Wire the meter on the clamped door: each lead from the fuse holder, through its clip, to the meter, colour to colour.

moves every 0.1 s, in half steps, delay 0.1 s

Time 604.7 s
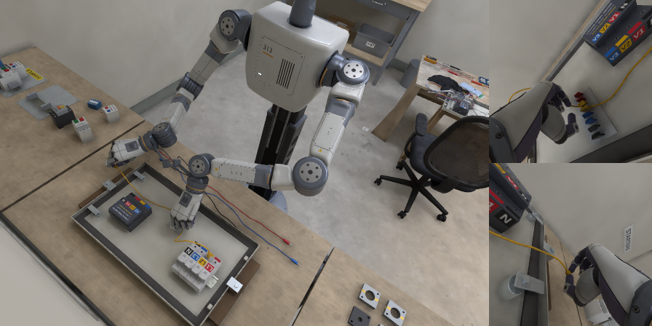C549 R411720417440580499435451442000t518536607i519555609m506545562r490543556l478542551e468696514 L483720366517598487558500582006t517468606i518438608m506457574r490459565l479461560e570655374

R535456480462518478500 L572444517494500492500
R542448477446524470500e541520475 L599452525493500487500
R547442476435528465500e551522471 L620458527492500486500
R546444474434530464500 L628466526491500484500
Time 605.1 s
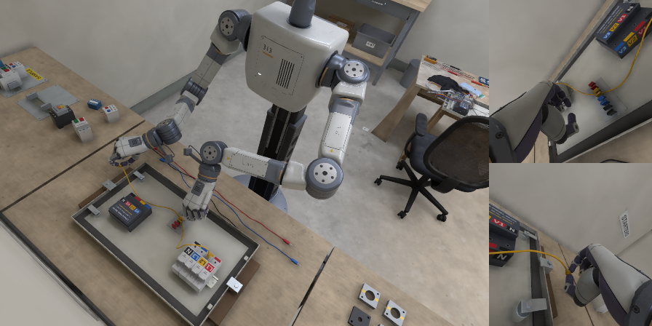C549 R419711412453586482421449466000t518536607i519555609m506545562r490543556l478542551e476700510 L498709370522596483558501582006t518468606i518438608m506457574r490460566l479461560e581650368

R545454467434530464500e552516460 L628484516488500484500e578482481
R546468457440528464500e523504464 L622504501490500483500e577486487
R548486441446524470500e496494464 L617524487490500483500e580492492
R549502428450522472500e484490457 L615536479491500484500e585498498
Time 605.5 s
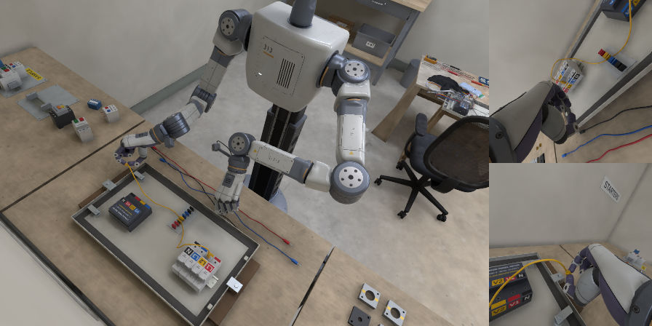C549 R428703404467582453407464503000t517536607i519555609m506545562r490543556l478542551e482701502 L523706372532592476558501581006t518468606i518438608m506457574r490460566l479461560e597648365

R550514419454520474500e484488450 L610542475489500485500e583498502
R549516418457520474500e484486447 L613544473489500485500e583498506
R542520428463516480500e485484452 L610542475491500484500e581496510
R533526439468514483500e484484460 L612542474491500484500e581494513
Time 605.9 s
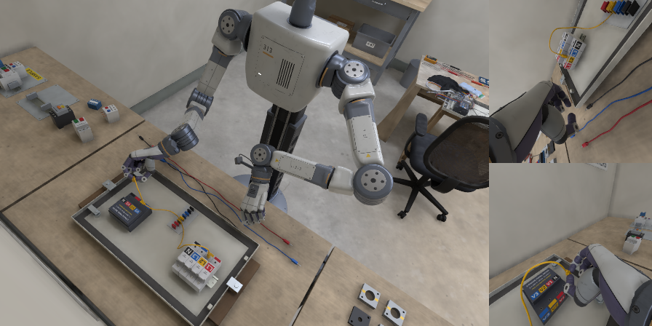C549 R439705386472568432404487526000t516536607i519555609m506545562r490543556l478542551e479699492 L548715366542586469558501581006t518468606i518438608m506457574r490460566l479461560e614647366

R520534456480508490500e480484472 L606542476491500487500e575492515
R507536473491504494500e478486484 L598538476491500487500
R499530486e484490492 L577530484493500490500
R498522494 L551518488495500494500
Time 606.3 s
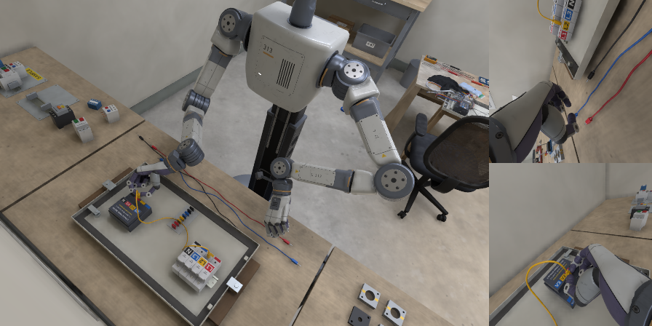C549 R442712379473563427405494531000t516536607i519555609m506545562r490543556l478542551e475696488 L568723361549580465558500581006t518468606i518438608m506457574r490460566l479461560e627646369

R498510497 L524510495
L508504497
hold
hold
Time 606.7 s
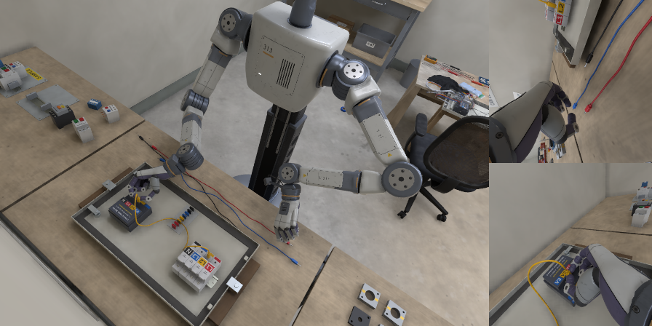C549 R442713379473563427405494531000t516536607i519555609m506545562r490543556l478542551e475696488 L571724360550579464559500581006t518468606i518438608m506457574r490460566l479461560e629645370

hold
R503506500
R503514500
R503518500
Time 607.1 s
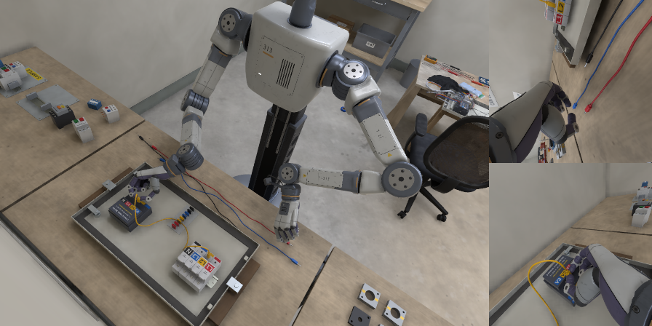C549 R442715379473563427405494530000t516536607i519555609m506545562r490543556l478542551e476696488 L571724360550579464558500581006t518468606i518438608m506457574r490460566l479461560e629645370

R500516500
R500514500
R501514502
R501510502
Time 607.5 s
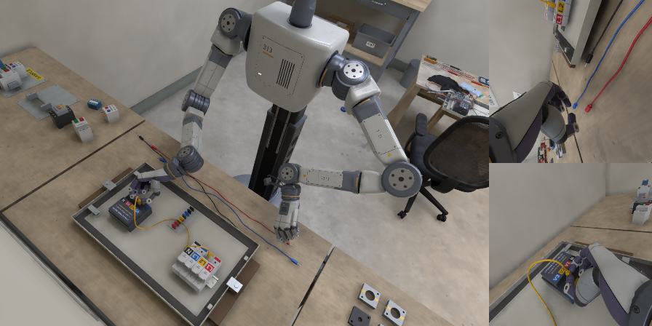C549 R442717379473563427405494531000t516536607i519555609m506545562r490543556l478542551e476697488 L571724360550579464558500581006t518468606i518438608m506457574r490460566l479461560e629645370

L500500500
hold
hold
R500510500
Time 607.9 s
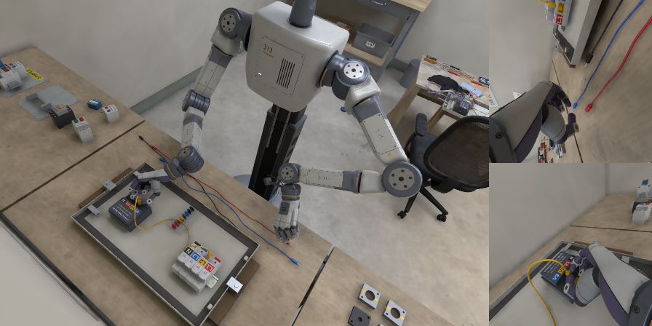C549 R442717379473563427405494530000t517536607i519555609m506545562r490543556l478542551e476697489 L571724361550579464558500581006t518468606i518438608m506457574r490460566l479461560e629645370

R499516498
R499518498
R500518500
hold
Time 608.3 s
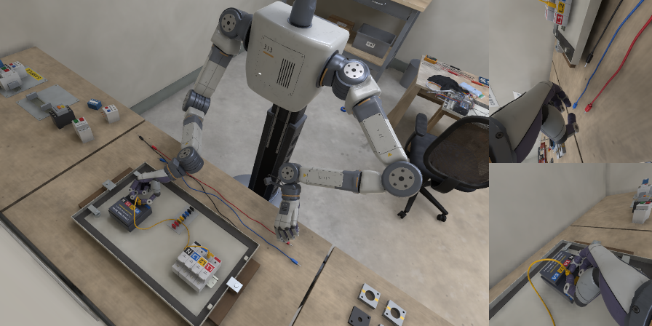C549 R442718379473562427405494530000t517536606i519555609m506545562r490543556l478542551e477697489 L571724361550579464558501581006t518468606i518438608m506457574r490460566l479461560e629645370

Rt505523483
hold
hold
hold
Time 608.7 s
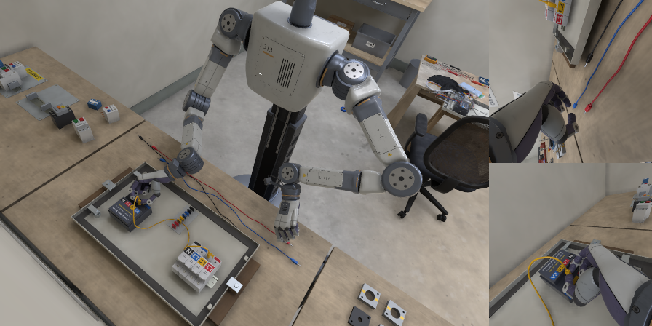C549 R442719379473562427405494531000t519536606i519555609m506545562r490543556l478542551e477697489 L571724361550579464558500581006t518468606i518438608m506457574r490460566l479461560e629645370

R502514499
R502518499
R503522498
R502526496
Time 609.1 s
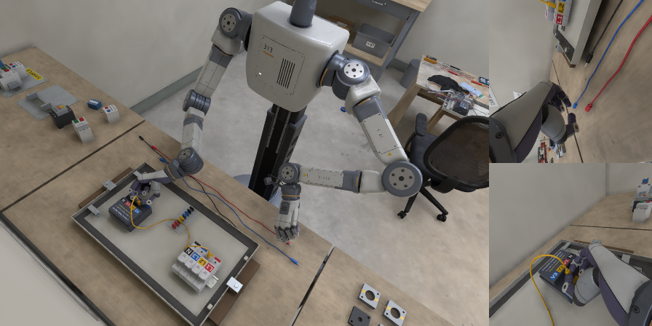C549 R442720379472562427405494531000t520536606i519555609m506545562r490543556l478542551e477697489 L571724361550579464558501581006t518468606i518438608m506457574r490460566l479461560e629645370

R502520496
hold
hold
R502508499
R500500500t501518489i504482487
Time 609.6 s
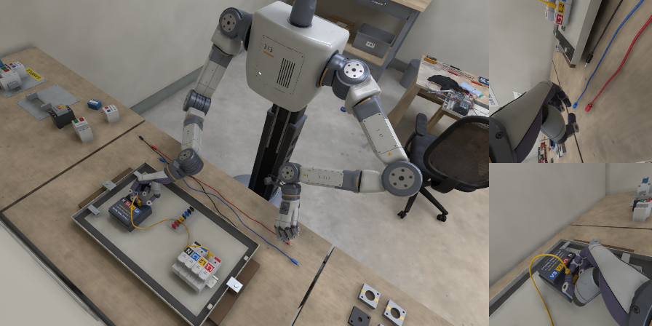C549 R442720379472562427405494531000t520536606i519555609m506545562r490543556l478542551e477697489 L571724361550579464558501581006t518468606i518438608m506457574r490460566l479461560e629645370

R500498500t500507496i501493496
Rt500499500i500501500
Rt500497500i500503500
Rt501494501i500505500
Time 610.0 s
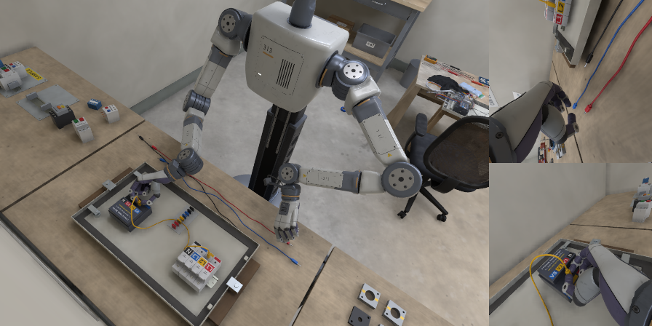C549 R442720379473563427405494530000t519535606i519556609m506545562r490543556l478542551e477697489 L571724360550579464558500581006t518468606i518438608m506457574r490460566l479461560e629645369

Rt499494501i499507499m500499505r500498504l500498503
Rt498499500i499504499m500498507l500499503
Rm500499508r500498507l501498506
R501500502m500500506r500500504l501500504
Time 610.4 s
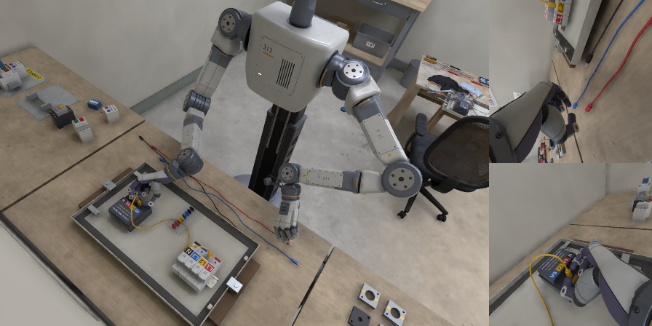C549 R442720379473563427405494530007t518531607i518562608m506543569r490541560l478540554e477697489 L571724360550579464558500581006t518468606i518438608m506457574r490460566l479461560e629645370

R504498509i500499500m500500505r500500504l500500503
R509496523m500500502l500500502e494504522
R514490547506496501500m500500502r500500502e487506544
R519480570515490504500e480504564
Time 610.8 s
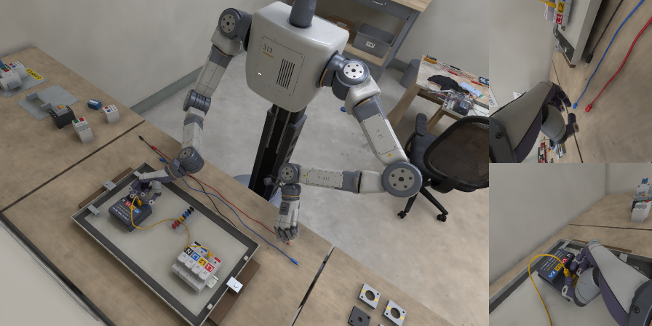C549 R443719382473563427405494530006t518532607i518562608m506543573r490541564l478540558e476698493 L571724360550579464558500581006t518468606i518438608m506457574r490460566l479461560e629645370

R521464598531480509500r500499501l500500501e464496583
R521448615548472515500r500499501e444484590
R520442626560464518500l501499501e430470587
R518444628567460521500e424456579
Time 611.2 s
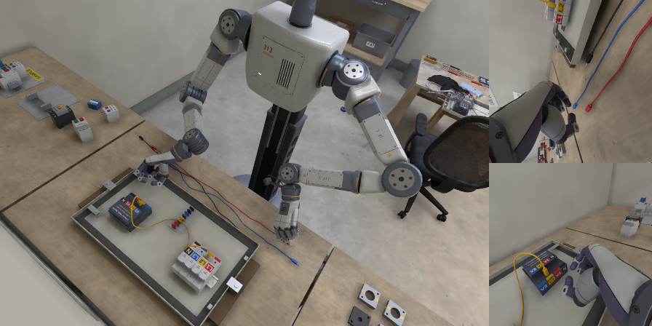C549 R447712402477577440403482513006t518532607i518562608m507543574r490540566l478540559e466695510 L571724360550579464558500581006t518468606i518438608m506457574r490460566l479461560e629645370

R505468617571458520500e425448571
R491494607572456522500e428440564
R479524597575456522500e434438560
R470542588574456521500
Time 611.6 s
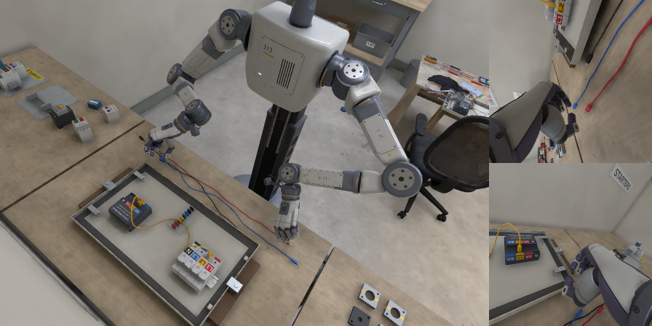C549 R447708429476595481410471468006t518532607i518562608m507543574r490540566l479539559e452684524 L571724360550579464558500581006t518468606i518438608m506457574r490460566l479461560e629645370

R466550583574456521500
R466552583572456522500
R468550582571458523500
R471550580567460521500
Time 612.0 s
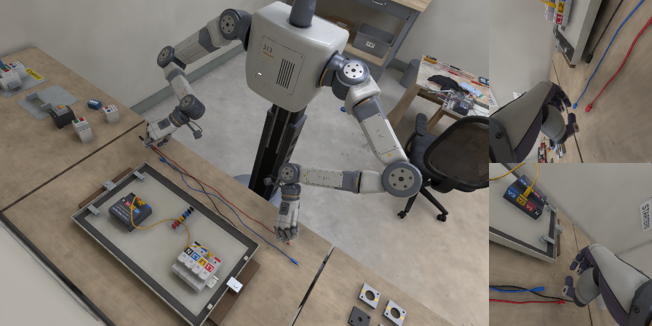C549 R440718447462590519429484432006t518532607i518562608m507543574r490540566l479539559e445674532 L571724360550579464558500581006t518468606i518438608m506457574r490460566l479461560e629645370

R478540562553468516500
R484528543537478510500
R492512520518490504500
hold
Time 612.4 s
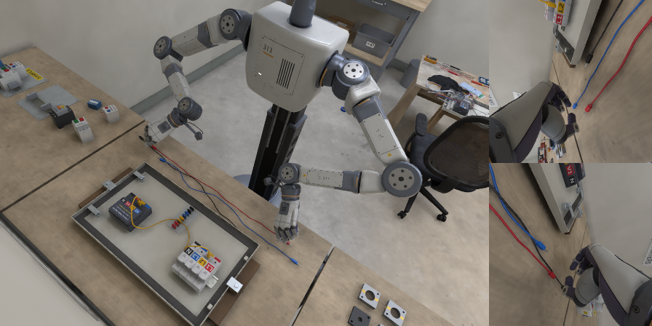C549 R436724457450579535442500419006t518532607i518562608m507543574r490540566l479539559e442669536 L571724360550579464558500581006t518468606i518438608m506457574r490460566l479461560e629645370

hold
R502500499500500500500
hold
R500514497
R502534496500502500500
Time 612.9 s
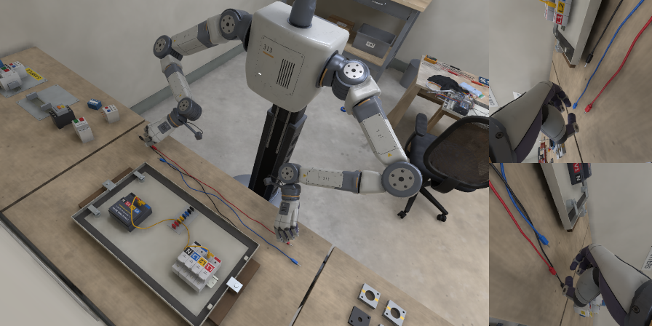C549 R436725457450579536442500418006t518532607i518562608m507543574r490540566l479539559e443670536 L571724360550579464558500581006t518468606i518438608m506457574r490460566l479461560e629645370

R502548496500504500500e509520486
R503544498
R502532499
R500520500
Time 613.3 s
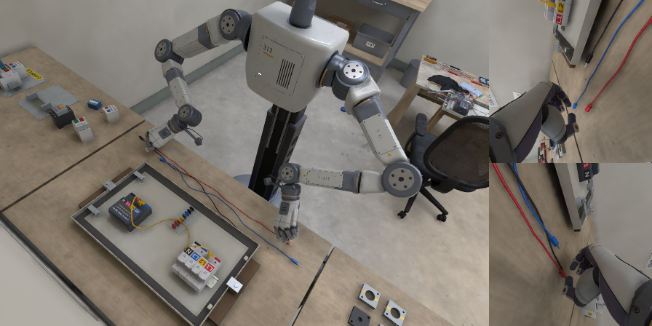C549 R437732457451579537441500420006t518532607i518562608m507543574r490540566l479539559e444673534 L571724360550579464558500581006t518468606i518438608m506457574r490460566l479461560e629646370

R501510504
R505504506
R511500515
R518498524
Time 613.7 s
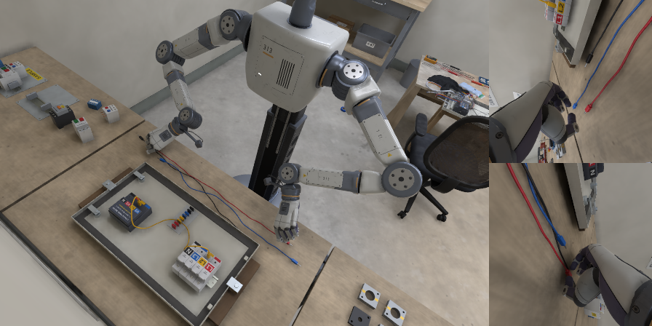C549 R437734458451579536441500419006t518532607i518562608m507543574r490540566l479539559e445673535 L571724360550579464558500581006t518468606i518438608m506457574r490460566l479461560e629645369

R523500532
R525500534
R520500528
R509498513
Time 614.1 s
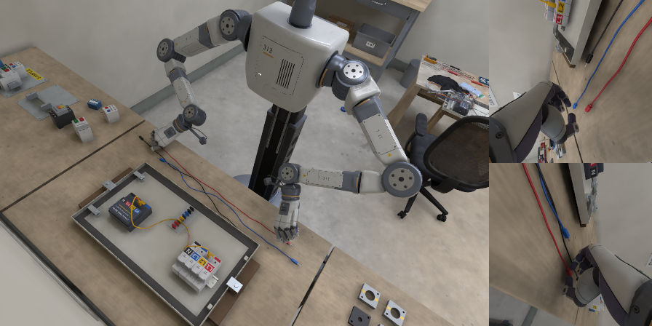C549 R442734464451579536441500419006t518532607i518562608m507543574r490540566l479539559e446672539 L571724360550579464558500581006t518468606i518438608m506457574r490460566l479461560e629645369

R500486500500504500500
R495468494500512500500
R495454494500520500500
R498452497500526500500
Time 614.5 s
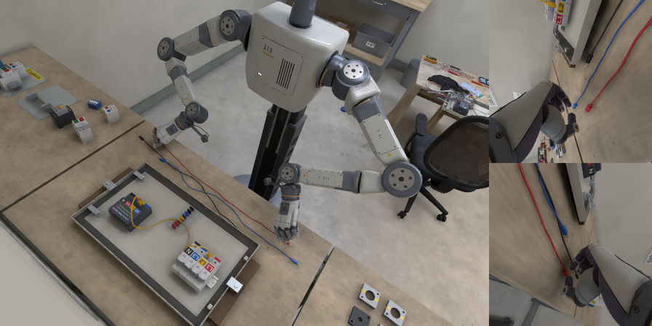C549 R442729464453579540435500424006t518532607i518562608m507543574r490540566l479539559e445672538 L571724360550579464558500581006t518468606i518438608m506457574r490460566l479461560e629645370

R502462499502522499500
R503480500503514500500
R500494500501504502500e497498492
hold
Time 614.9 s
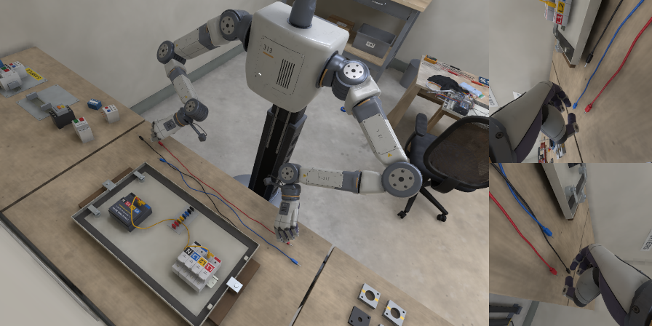C549 R442724464458579545428500431006t518532607i518562608m507543574r490540566l479539559e446674534 L571724360550579464558500581006t518468606i518438608m506457574r490460566l479461560e629645369

hold
R500526500500490500500 L502524499
R499550498500484500500 L502548499
R498556501502486499500 L503556500502502499500
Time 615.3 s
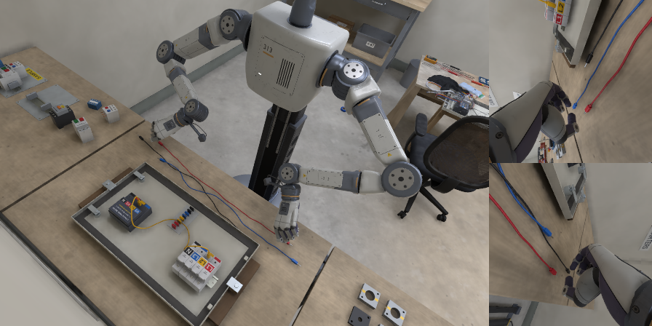C549 R442727464456579543430500428006t518532607i518562608m507543574r490540566l479539559e446673536 L571726360550579464558500581006t518468606i518438608m506457574r490460566l479461560e628647370

R497546500 L500544500
R500532500 L500530500
R500520500 L500520500
R500508500 L500510500
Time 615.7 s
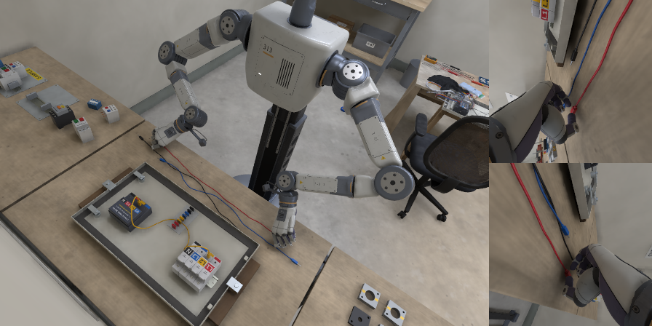C549 R442735464454579541434501425006t518532607i518562608m507543574r490540566l479539559e447675536 L571735360550579464559499581006t518468606i518438608m506457574r490460566l479461560e627651370

R500504500
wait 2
R500500500 L500500500
R500498500t500505500i500495500 L500496500t500495500i500505500
hold
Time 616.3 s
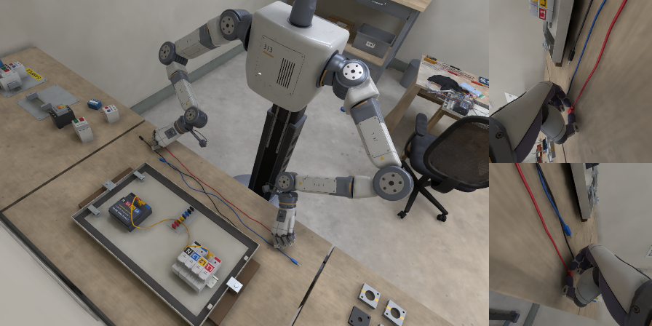C549 R442735464454579541434500425005t517532606i518562608m507543574r490540566l479539559e447675536 L571735360550579464559500581005t517468606i518438608m506457574r490460566l479461560e627651371

R500498500 Li501505500
Rt501500500i500498500 Li501505500
Rt501504496i501493496m500500499r500500499l500500499 Lt501499498i501504497l500499499
Rt502513492i503486491m500500497r500500497l500500497 Lt501489493i502512492m500500497r500500498l501499498
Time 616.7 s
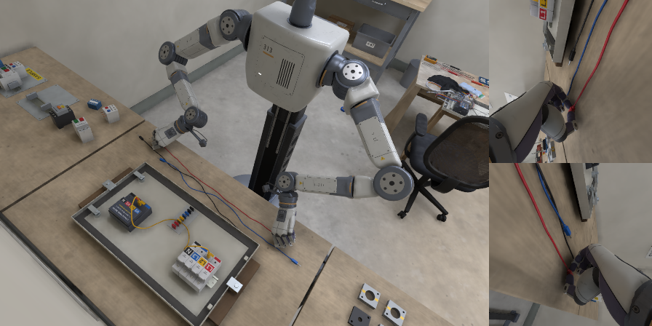C549 R442735464454579541434501425000t518536606i519557608m507543574r490540566l479539559e447675536 L571735360550579464559500581000t518464606i519444608m506457574r490460566l479461560e627651371

Rt502519487i504482487 Lt503480486i504518486r500500497l501500497
Rt502518488i504483488m500500497r500500497l501500497 Lt503479486i503520485m500500497r500500497l501500497
Rt502520487i504481487m500500497r500500497 Lt503477485i502521484m500500497r500500497
Rm500500497l501501498 Li504522484m500500497r500500497l500500498
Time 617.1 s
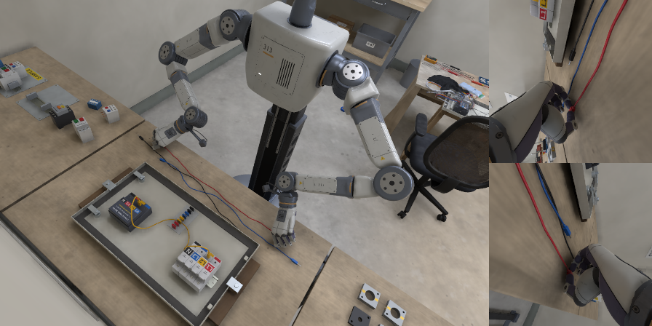C549 R442735464454579541434501425000t518536606i519556607m507543570r490540562l479539556e447675536 L571735360550579464559500581000t517463606i519444608m506456570r490460562l479461556e627651371

Rm500500497r500500497l500500498 Lm500500497r500500497l500500498
Rm500500497l500500498 Li505522482m500500497r500500497l500499498
Rm500500497r500501497l500500498
Lt505477484m500500497r500499497l500499498
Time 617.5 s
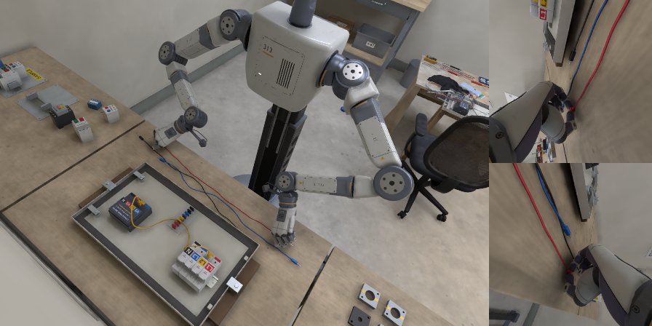C549 R442735464454579541434501425000t518536606i519556608m507544567r490540559l479539553e447675536 L571735360550579464559500581000t516463606i519444609m506456567r490460559l479460554e627651371

Rt501511494i502489494r500500499
Rt500500499i500499500m500500502r500499501l500500501
Rt500498500i500502500m500500502 Lt506477484m500499498r499499499l500499499
Rt500496501i500504500r500500501
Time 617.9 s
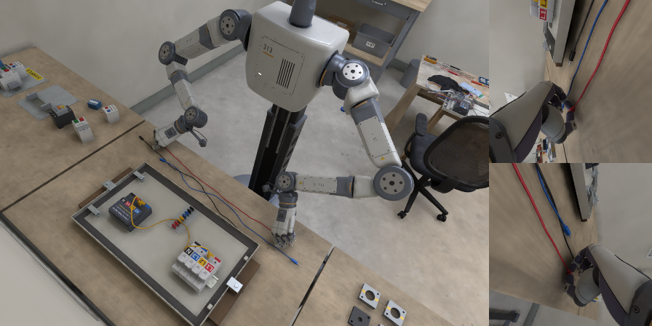C549 R442735464454579541434501425000t517535606i519557608m507543567r491540559l479540553e447675536 L571735360550579464559500581000t516463606i519444609m506456564r490459557l478459552e627651371

R500498500t500497500
Rr500500501 Lr500498499
Rt500505500i500495500m500500507r499500507l500499506
Rt500504501
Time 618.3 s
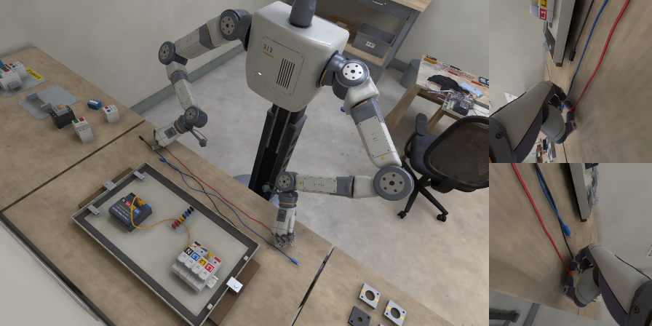C549 R442735464454579541434501425003t517534606i519559608m507543569r490540561l479539555e447675536 L571735360550579464559500581000t516463606i519444608m506455563r490457556l478458551e627651371

Ri500495500
Rt501502498i501496497
Rt502512492i503488491m500500498r500501498l501501498
Rt503520486i505481485m500500497r500500497
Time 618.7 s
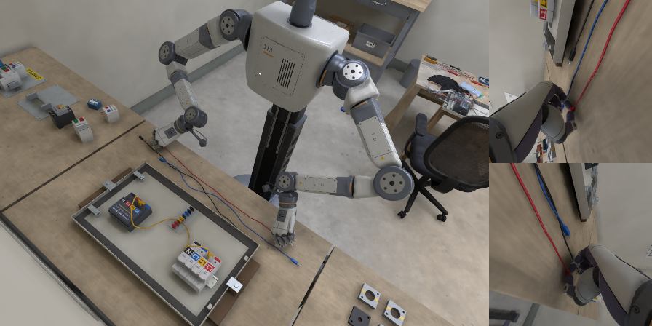C549 R442735464454579541434501425000t518535606i519555608m507543573r490540565l479539558e447675536 L571735360550579464559500581000t516463606i519444608m506455563r490457556l478458551e627651371

Rt503523484i505479484m500500497l501501497
Rt503524484i505478484m500500497r500500497l501500497
Rt503524483m500500497r500500497
R500502500i505478483m500500497r500500497l500500498
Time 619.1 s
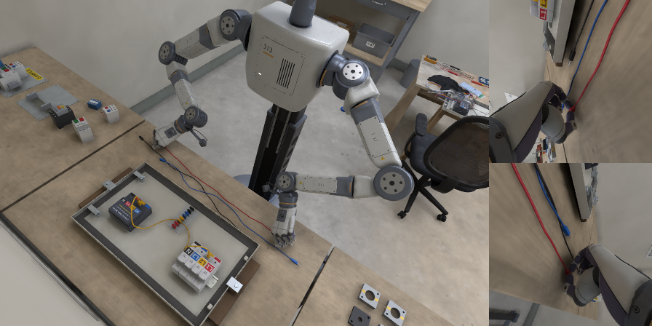C549 R442735464454579541434500425000t518536607i519555608m507544569r490540561l479539555e447675536 L571735360550579464559500581000t516463606i519444608m506455563r490457556l478458551e627651371

Rm500500497r500501497l500500498
Rt502519488i504482488r500500498
Rt501507496i501493496m500500501r500500501l501500500
Rt500499500i500501500l500500501
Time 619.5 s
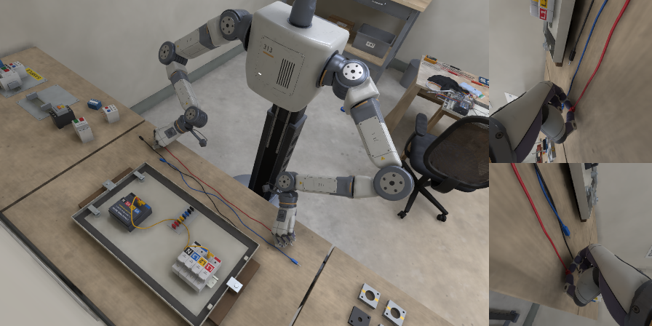C549 R442735464454579541434500425000t518536607i519555609m507544567r490540559l479540553e447675536 L571735360550579464559500581000t516463606i519444608m506455563r490457556l478458551e627651371

Rt500496500i500503500
Rt501495500i500504500l500500501
R500502500
Rt500505500i501494500m499500506r500500506l500500505
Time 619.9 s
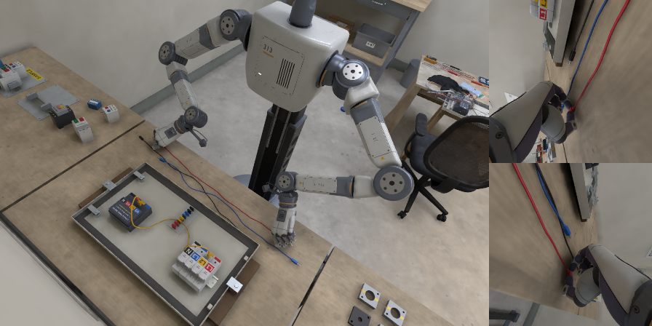C549 R442735464454579541434501425005t518531606i519559608m507544568r490540561l479539555e447675536 L571735360550579464559500581000t516463606i519444608m506455563r490457556l478458551e627651371

Rt499505500i500494500
Ri500494500
Rt500503498i500495497r500500501
Rt502512492i503487490m500500498r500500498l501500498
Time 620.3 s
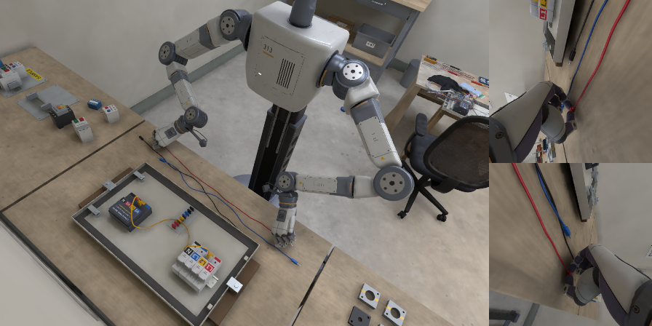C549 R442735464454579541434501425000t517535607i518555609m506543574r490540566l478539559e447675536 L571735360550579464559500581000t516463606i519444608m506455563r490457556l478458551e627651371

Rt503521485i505480483m500500497r500500497
Rt502518489i504483487m500500497r500500497l501500497
Rt502514492i503486490m500500497r500500497
Rt501510494i502489493m500500497r500500497l501500498
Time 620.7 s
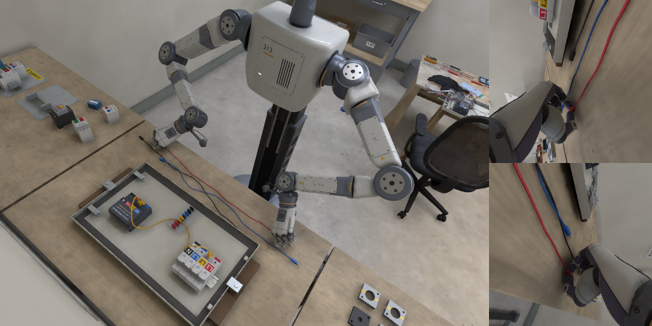C549 R442735464454579541434501425000t518535606i519555608m506543570r490540562l479540556e447675536 L571735360550579464559500581000t516463606i519444608m506455563r490457556l478458551e627651371

Rm500500497r500500497l500500498
Rm500500497r500500497l500500498
Rt501511494i501488492m500500497l500500498
Rt501506497i500494496m500500499r500500499l500500499
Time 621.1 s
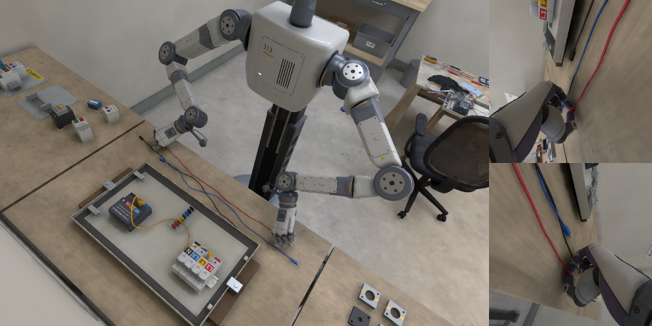C549 R442735464454579541434500425000t518535606i520555608m506543566r490540559l479540554e447675536 L571735360550579464559500581000t516463606i519444608m506455563r490457556l478458551e627651371

Rt499500500i500499500m500500502r500500501l500500501
Rt500498500i500502500
Rt500496502i500504500
Rt500496501r500500501 Lt507477484l500500499
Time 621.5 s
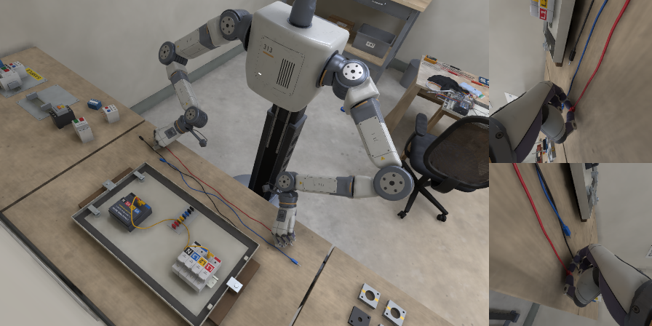C549 R442735464454579541434501425002t517533606i520556608m506543568r490540560l479540555e447675536 L571735360550579464559500581000t516463606i519444608m506455563r490457556l478458551e627651371

Rt500498499
Rt500502498
Rt500503499i500501500
Rt500505501i499495500m500500506r500501505l500499505
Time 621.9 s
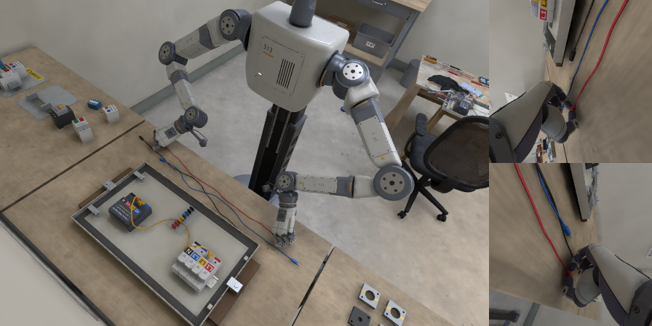C549 R442735464454579541434501425003t517533606i520558608m506543568r490539561l479540555e447675536 L571734360550579464559500581000t520464606i519444608m506455563r490457556l478458551e627651370

Rt500504501
Rt500504501i500495500
Rt501504497i501496497
Rt502513491i503488490m500500498r500500498l501501498
